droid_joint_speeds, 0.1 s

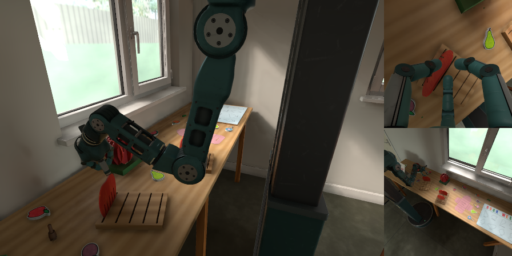R joints -11 5 119 -9 -82 152, 470 -6 938, 14 -41 -90, -89 -45 6, 26, tips 0 -21 152, 19 11 153, -19 11 152. Torso joints 735. Base. Camera -37 495 1353, 31 -87 -38, -94 -35 1

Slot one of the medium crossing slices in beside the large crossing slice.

[-0.27, -0.17, -0.01, -0.37, 0.17, 0.56, 0.82, 0.000, 0.000, 0.000, 0.000, 0.000, 0.000, 0.000, 0.000, 0.000, 0.000, 0.000, 0.000, 0.00]
